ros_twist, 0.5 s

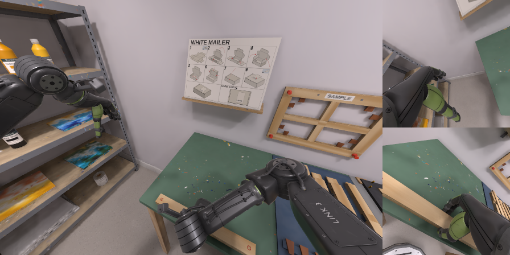R 338 -17 20, 1 -1 -100, 91 -41 1, 38, tips 15 16 124, 24 69 126, 6 69 126, -10 43 56, -22 42 51. L 502 331 337, 1 0 -100, -100 0 -1, 96, tips 15 12 123, 21 -106 124, 4 -106 125, -13 -107 122, -28 -104 102. Base. Camera 112 6 588, 84 4 -54, 5 -100 0

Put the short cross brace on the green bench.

right_twist: {linear: {x: 0.000, y: 0.000, z: 0.000}, angular: {x: 0.00, y: 0.00, z: 0.00}}
right_gripper: {position: 0.049}
right_thumb: {thumb_x: 0.000, thumb_y: -0.003, thumb_z: 0.000}
right_index: {index_x: 0.000, index_y: 0.016, index_z: 0.000}
right_middle: {middle_x: 0.000, middle_y: 0.017, middle_z: 0.001}
right_ring: {ring_x: 0.000, ring_y: -0.006, ring_z: 0.015}
right_little: {little_x: 0.001, little_y: -0.003, little_z: 0.006}
left_twist: {linear: {x: 0.000, y: 0.000, z: 0.000}, angular: {x: 0.00, y: 0.00, z: 0.00}}
left_gripper: {position: 0.096}
left_thumb: {thumb_x: 0.000, thumb_y: 0.000, thumb_z: 0.000}
left_index: {index_x: 0.000, index_y: 0.000, index_z: 0.000}
left_middle: {middle_x: 0.000, middle_y: 0.000, middle_z: 0.000}
left_ring: {ring_x: 0.000, ring_y: 0.000, ring_z: 0.000}
left_little: {little_x: 0.000, little_y: 0.000, little_z: 0.000}
cmd_vel: {linear: {x: 0.000, y: 0.000}, angular: {z: 0.000}}
